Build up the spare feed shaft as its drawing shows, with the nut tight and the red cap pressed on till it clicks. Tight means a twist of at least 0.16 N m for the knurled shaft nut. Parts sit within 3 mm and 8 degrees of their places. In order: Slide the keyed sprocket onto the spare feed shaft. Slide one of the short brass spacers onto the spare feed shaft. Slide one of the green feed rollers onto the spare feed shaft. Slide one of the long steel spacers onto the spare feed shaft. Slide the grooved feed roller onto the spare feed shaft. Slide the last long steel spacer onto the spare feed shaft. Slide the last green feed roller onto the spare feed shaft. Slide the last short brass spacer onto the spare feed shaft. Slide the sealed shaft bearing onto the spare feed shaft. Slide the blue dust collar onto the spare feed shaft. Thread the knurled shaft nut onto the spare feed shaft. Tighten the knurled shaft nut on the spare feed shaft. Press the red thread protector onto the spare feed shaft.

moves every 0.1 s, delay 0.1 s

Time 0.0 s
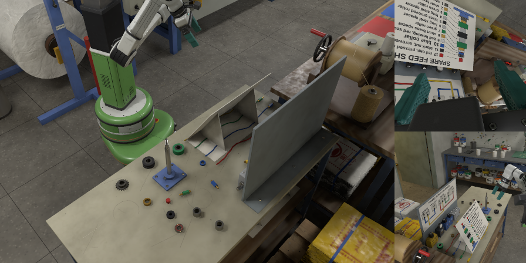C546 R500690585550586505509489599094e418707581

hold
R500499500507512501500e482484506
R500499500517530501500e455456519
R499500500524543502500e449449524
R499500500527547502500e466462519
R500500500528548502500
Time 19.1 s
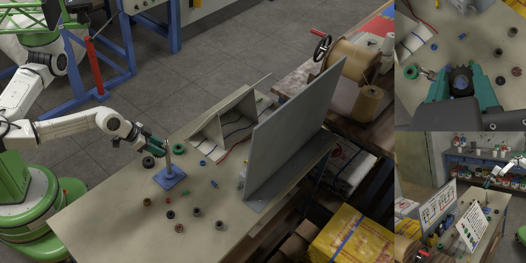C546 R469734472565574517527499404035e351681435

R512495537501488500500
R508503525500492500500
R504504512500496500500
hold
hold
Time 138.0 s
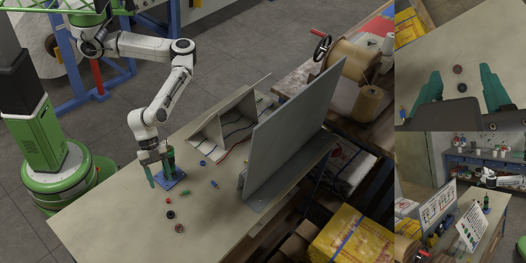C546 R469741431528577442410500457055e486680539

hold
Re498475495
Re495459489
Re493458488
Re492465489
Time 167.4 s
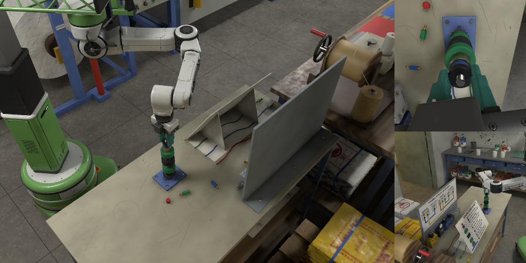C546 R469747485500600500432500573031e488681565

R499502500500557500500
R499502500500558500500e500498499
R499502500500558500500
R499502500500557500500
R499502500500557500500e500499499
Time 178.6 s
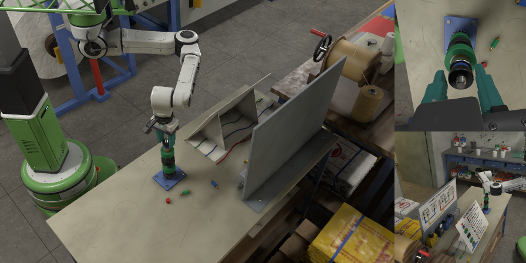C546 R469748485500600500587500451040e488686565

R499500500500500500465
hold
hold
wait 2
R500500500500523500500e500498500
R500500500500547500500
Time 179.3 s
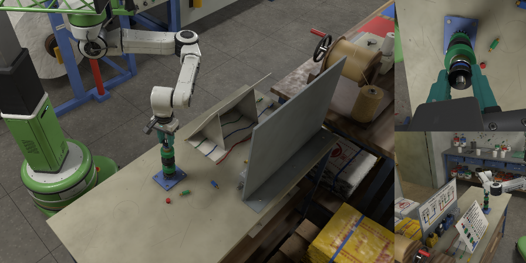C546 R469748485500600500586500449032e488686565

R500500500500558500500e500496500
R499500500500558501500
R499500500500558501500e500495499
R499500500500558500500
R500500500500558500500e500496498
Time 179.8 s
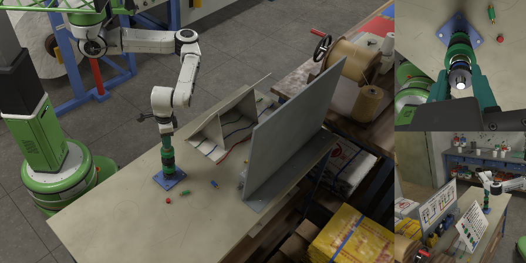C546 R469748485500600500503500400031e488684565

R500500500500558500500
R500500500500559500500e500495498
R500500500500559500500
R500500500500558500500
R500500500500558500500e500496499
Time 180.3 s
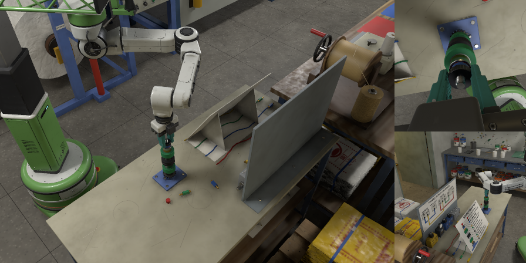C546 R469748485500600500415500448031e488683565

R500500500500558500500
R500500500500559500500
R500500500500559500500e500499500
R500500500500558500500
R500500500500558500500e500496499
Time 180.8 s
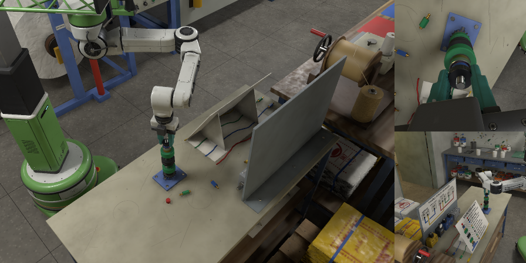C546 R469748485500600500412500547031e488681565

R500500500500558500500
R500500500500559500500
R500500500500559500500e500497499
R500500500500558500500
R499500500500558500500
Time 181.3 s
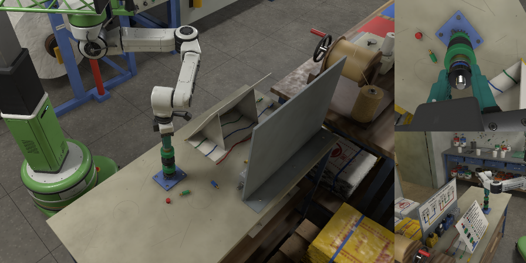C546 R469748485500600500496500600031e488680565

R499500500500558500500e500499499
R500500500500559500500
R500500500500559500500e501497499
R500500501500555500511
R500500500500535500500
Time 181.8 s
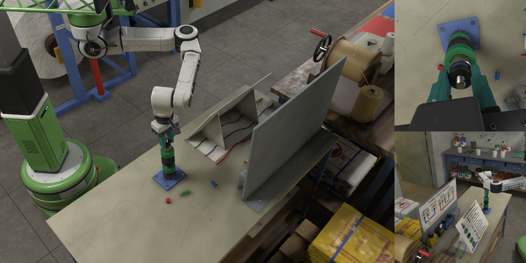C546 R469748485500600500584500554031e489680565

R500500500500514500500
hold
hold
hold
R499499500500496500500
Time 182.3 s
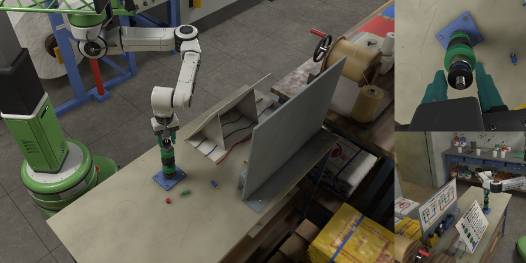C546 R469748485500600500594500534042e488680565

R499499500500477500500e500498499
R500499500500456500500
R500500500500445500500e501499500
R500500500500443500500
R500500500500442499500
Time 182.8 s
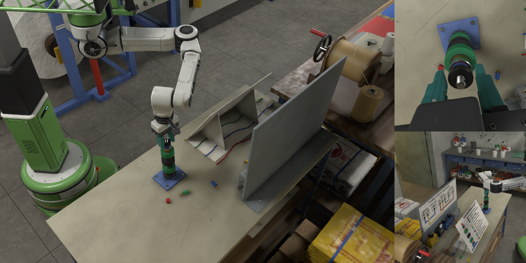C546 R469748485500600500556500583042e488680565

R500499500500442499500e500501499
R500500501500443500500
R499500501500443500500e500501500
R500500500500442500500
R500499499500442500500e500498498
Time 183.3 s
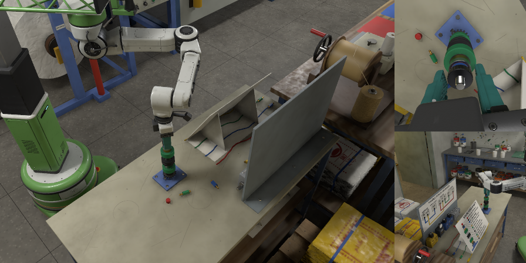C546 R469748485500600500458500591042e488681565

R500500500500442500500
R499500500500443500500
R499500500500443500500e500503500
R500499500500442500500
R500499500500442500500e500501500
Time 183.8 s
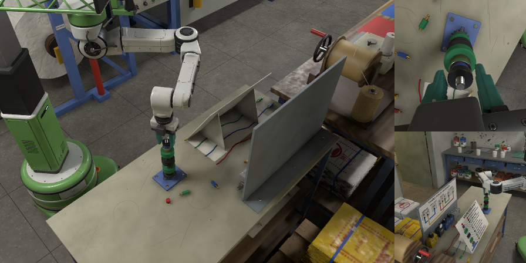C546 R469748485500600500401500511042e488682565

R500500500500443500500
R500500500500443500500e500500500
R500499500500442500500
R500500500500442500500
R499500500500443500500e500504501
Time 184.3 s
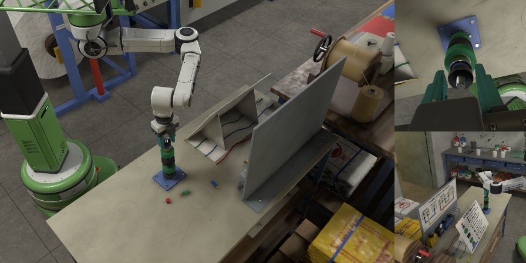C546 R469748485500600500440500420042e488683565

R500500500500443499500
R500499500500443499500e500499499
R500500500500442500500
R500500500499442500500
R500500500499442500500e500503502
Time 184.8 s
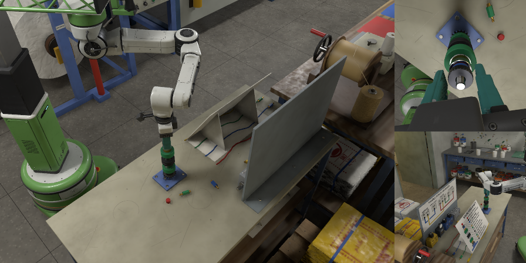C546 R469748485500600500537500407042e488685565

R499499500500446500460
R499499500500464500460
R500499500500483500460
hold
R500500500500499500464
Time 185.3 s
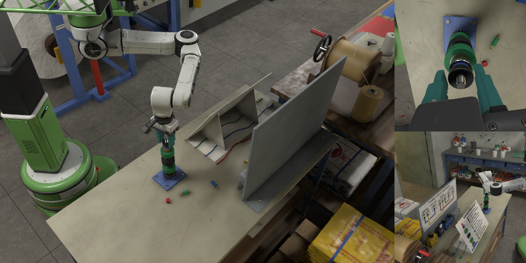C546 R469748485500600500586500448033e488686565

hold
hold
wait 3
R500500500500523500500
R500500500500546500500e500496500
R500500500500557500500
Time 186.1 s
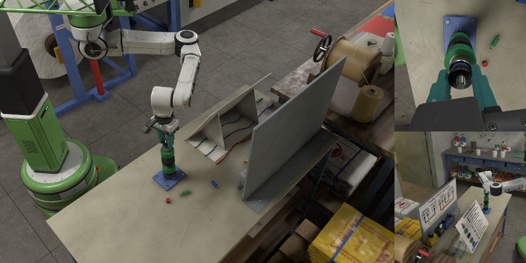C546 R469748485500600500573500432032e488685565

R500500500500558500500e500495499
R500500500500559500500
R500500500500559500500e500494498
R500500500500558500500
R500500500500558500500
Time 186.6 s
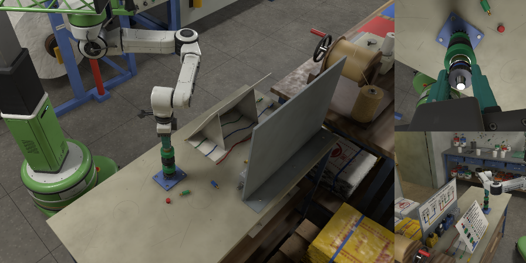C546 R469748485500600500478500402032e488683565

R500500500500558500500e500497499
R500500500500558500500
R500500500500559500500e500496499
R500500500500559500500
R500500500500558500500e500496499
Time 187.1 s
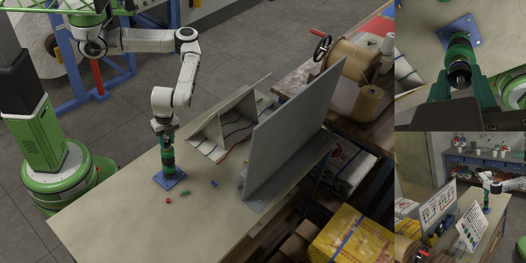C546 R469748485500600500405500470032e488682565

R500500500500558500500
R500500500500559500500
R500500500500559500500e500496499
R500500500500558500500
R500500500500558500500
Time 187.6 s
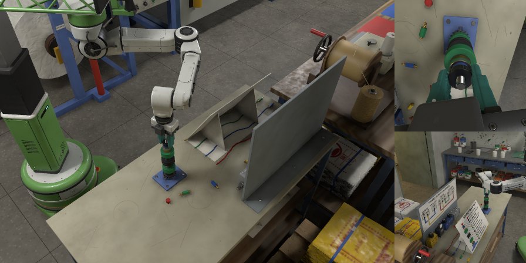C546 R469748485500600500426500567032e489681565

R500500500500558500500e500498499
R500500500500558500500
R500500500500559500500
R500500500500559500500e500498499
R500500500500558500500
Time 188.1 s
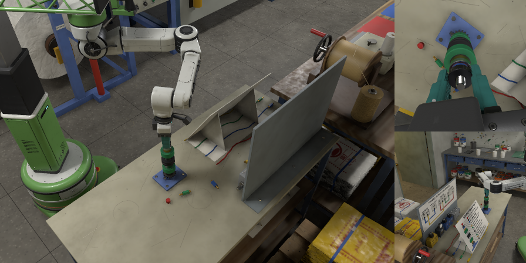C546 R469748485500600500521500598032e489680565

R500500500500558500500e500497499
R500500500500558500500
R500500500500555500510e501498500
R500500500500536500500
hold
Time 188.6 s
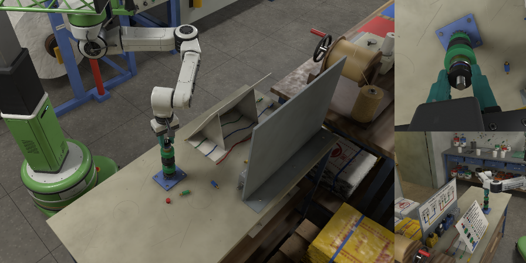C546 R469748485500600500593500537032e489679564

hold
hold
hold
R500500500500496500500
R500500500500477500500
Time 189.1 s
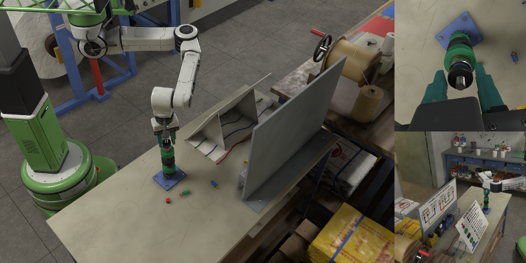C546 R469749485500600500595500532042e489679564

R500500500500456500500e501500500
R499499500500445499500
R499499500500443499500e501499500
R499499500500443500500
R500500500500443500500e500502500
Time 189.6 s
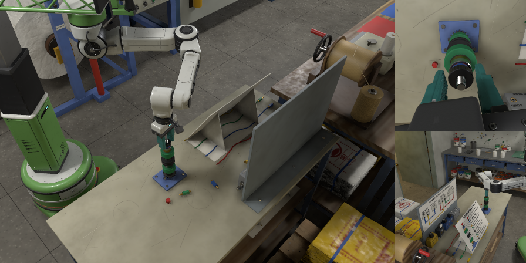C546 R469749485500600500541500591042e489680564

R500500500500442500500
R500500500500442500500e500500500
R500500500500442500500
R500500500500443499500
R500500500500443499500e500500499
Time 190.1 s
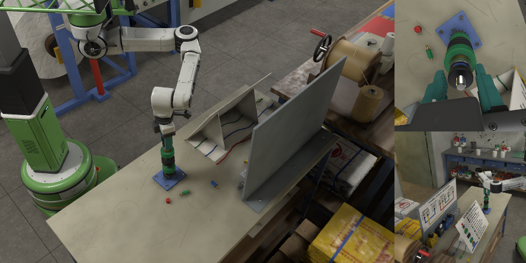C546 R469749485500600500443500582042e488681565

R500499501500443500500
R500499500500442500500
R499500500500442500500e500503500
R499500500500443500500
R500500500500443500500e500501500
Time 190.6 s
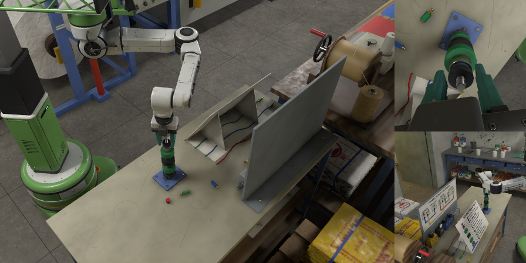C546 R469749485500600500400500494042e488682565

R500500500500442500500
R500499500500442500500e500500500
R499500500500443500500
R500500500500443499500
R500499500500442500500e500504502
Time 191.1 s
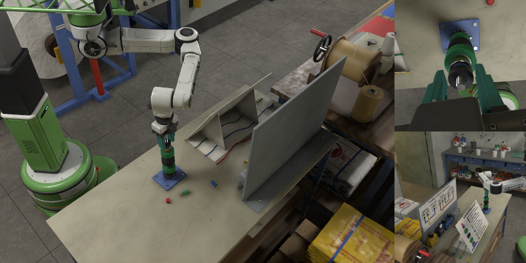C546 R469749485500600500454500411042e488684565

R500499500499442500500
R500500500500443500500e500502501
R499500500500443500500
R500500500500442499500e500502500
R500500500500446499460
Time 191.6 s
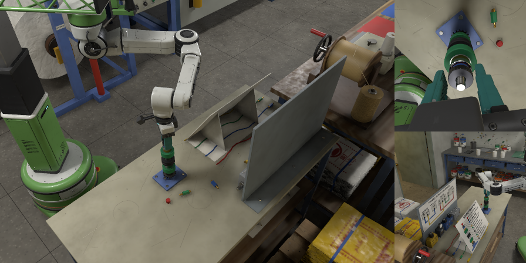C546 R469749485500600500552500415042e488685565

R500499500500464500460
R499499500500483500460
R500500500500494500500
R500500500500499500460
hold
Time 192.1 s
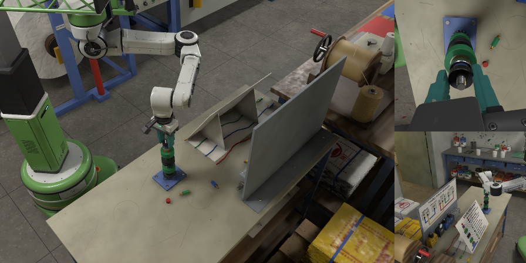C546 R469749485500600500584500446033e488687565

hold
hold
hold
R500500500500523500500e500496499
R500500500500545500500
R500500500500556500500e500495499
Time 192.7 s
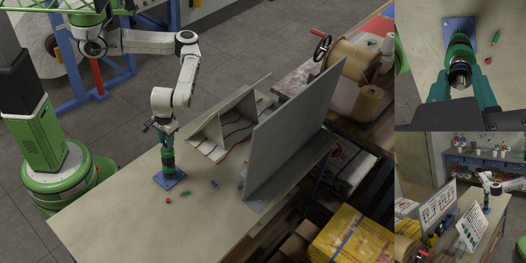C546 R469749485500600500563500423033e488686565

R500500500500557500500
R500500500500557500500e500496499
R500500500501557500500
R500500500501558500500e501495500
R500500500501558500500
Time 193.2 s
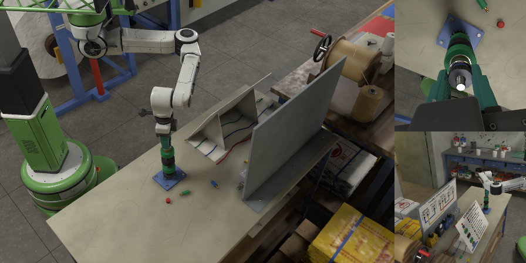C546 R469749485500600500467500406033e488684565

R500500500501557500500e500496498
R500500500500557500500
R500500500500557500500e500494499
R500500500500558500500
R500500500501558500500
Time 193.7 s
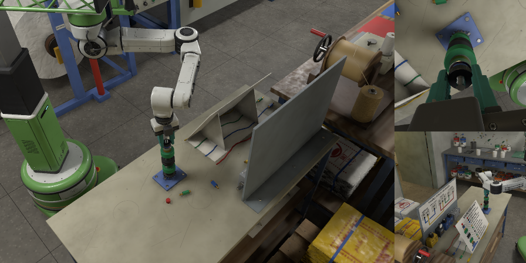C546 R469749485500600500402500479033e488682565

R500500500500557500500e500498500
R500500500500557500500
R500500500500557500500e500495499
R500500500500558500500
R500500500500558500500
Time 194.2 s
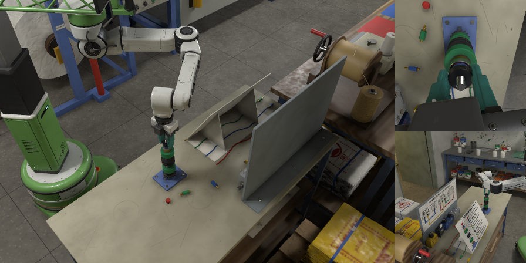C546 R469749485500600500431500573033e488681565

R500500500500557500500e500497499
R500500500500557500500
R500500500500557500500
R500500500500558500500e500497499
R500500500500558500500
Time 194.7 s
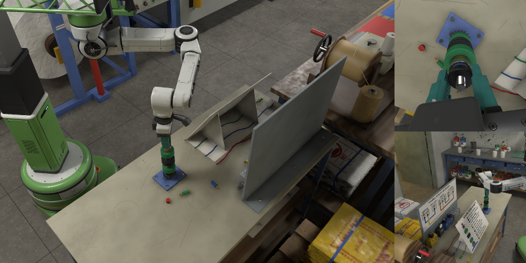C546 R469749485500600500526501596033e489680565

R500500500501554500510
R500500500500534500509
R500500500500514500500
hold
R499500500500497500500
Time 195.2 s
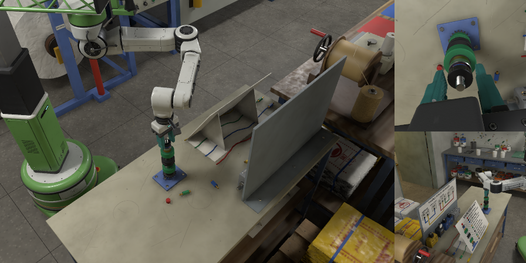C546 R469749485500600500571500571043e489680565

R500500500500479500500e500497499
R500499500500461500500
R500499500500451499500
R499500500500449499500e500502499
R500500500500449500500
